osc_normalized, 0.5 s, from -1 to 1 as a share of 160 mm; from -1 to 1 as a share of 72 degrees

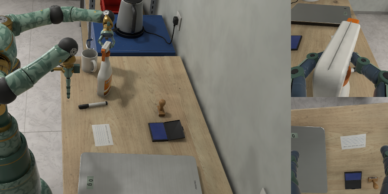R 313 -292 318, 0 0 -100, 0 100 0, 83, tips 0 -49 96, 0 49 97. L 491 66 252, -9 -95 -31, -100 10 0, 19, tips 0 15 95, 0 -14 96. Camera 283 -1509 1314, 20 74 -64, 98 -16 11

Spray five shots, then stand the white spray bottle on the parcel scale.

[0.176, 0.364, 0.004, 0.064, 0.041, -0.257, -0.34, 0.000, 0.094, 0.002, 0.000, -0.076, 0.000, 0.010, 0.015, 0.014, 0.000, 0.000, 0.000, 0.14, 0.000, 0.242, 0.097, 0.000, -0.311, 0.187]
